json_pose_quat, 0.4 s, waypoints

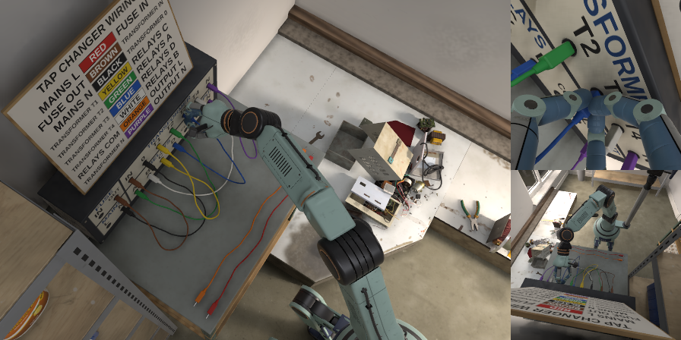R 710 -218 147, 80 4 -60, 35 -84 41, 2, tips 0 -13 144, 1 0 139, -11 7 145. Base. Camera 298 244 1246, 16 -36 -92, -84 -54 7
{"arm": {"position": [0.710, -0.218, 0.147], "rotation": [0.109, 0.856, 0.258, 0.435], "gripper": 0.002, "thumb": [0.000, -0.013, 0.144], "index": [0.001, 0.000, 0.139], "middle": [-0.011, 0.007, 0.145]}, "base": [0.000, 0.000, 0.000]}

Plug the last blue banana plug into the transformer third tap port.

{"arm": {"position": [0.700, -0.218, 0.151], "gripper": 0.005, "thumb": [0.000, -0.014, 0.144], "index": [0.003, 0.001, 0.139], "middle": [-0.013, 0.008, 0.145]}}
